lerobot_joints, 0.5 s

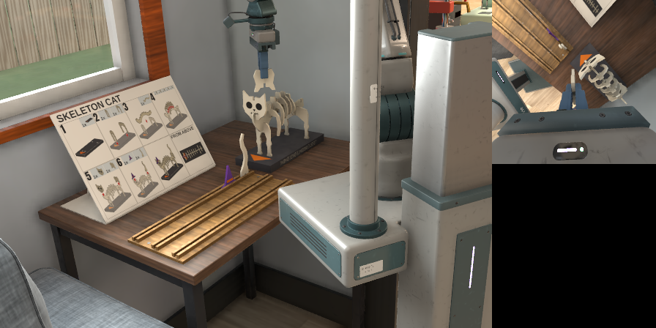R joints 13 16 29 103 -8 64 -61, 510 92 1049, 0 1 -100, 98 -18 -1, 6. Torso joints 488. Base. Camera -898 685 1430, 86 -32 -39, -37 -93 -7
{"j1.pos": 13.1, "j2.pos": 16.0, "j3.pos": 29.2, "j4.pos": 102.6, "j5.pos": -7.7, "j6.pos": 63.5, "j7.pos": -60.9, "grip.pos": 5, "t1.pos": 488.2, "forward.pos": 0.0, "left.pos": 0.0, "turn_left.pos": 0.0}

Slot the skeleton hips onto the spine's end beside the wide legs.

{"j1.pos": 15.6, "j2.pos": 24.8, "j3.pos": 21.6, "j4.pos": 85.7, "j5.pos": -8.7, "j6.pos": 70.9, "j7.pos": -50.7, "grip.pos": 0, "t1.pos": 488.2, "forward.pos": 0.2, "left.pos": 0.0, "turn_left.pos": 0.0}
